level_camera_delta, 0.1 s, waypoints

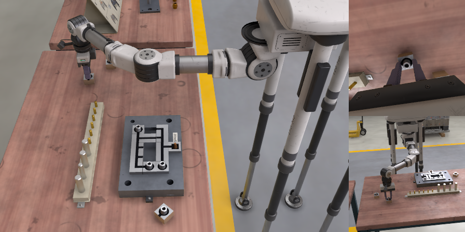R -363 1001 1281, 0 100 0, -11 0 99, 29. Base. Camera 1895, -1 70 72, 100 1 0

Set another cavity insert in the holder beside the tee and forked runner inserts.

R500500500500500500471 B500500500
